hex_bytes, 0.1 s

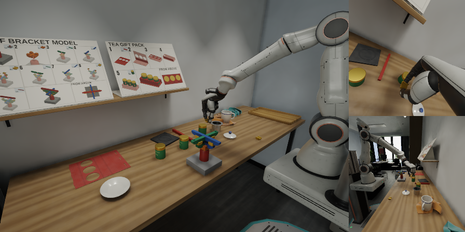R 208 377 1001, -1 100 0, -35 -1 94, 10, tips 21 44 177, 22 85 178, 9 64 89, -14 60 80, -31 59 72. Base. Camera 536, 0 34 94, 100 1 0

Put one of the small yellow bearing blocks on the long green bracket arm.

87D6FD7B97F980176DFFF800800800800800800800800800800800800800800800800800800
